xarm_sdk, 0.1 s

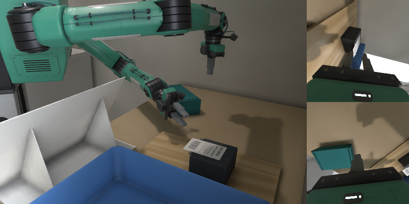R 718 -81 221, 0 0 -100, 15 -99 -1, 0. L 525 -310 124, 27 -93 -24, 5 -24 97, 30. Base. Camera 245 -1054 511, 21 90 -38, 97 -22 0
right.set_servo_cartesian([717.7, -81.5, 221.2, -179.7, 0.1, 8.9])
right.set_gripper_position(0)
left.set_servo_cartesian([525.1, -309.7, 124.5, 104.2, -0.9, 16.2])
left.set_gripper_position(229)
base.move(0.0, 0.0, 0.0)

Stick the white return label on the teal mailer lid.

right.set_servo_cartesian([717.7, -81.3, 221.1, -179.8, 0.1, 8.9])
left.set_servo_cartesian([525.1, -309.6, 124.5, 104.2, -1.0, 16.2])
base.move(0.0, 0.0, -0.7)
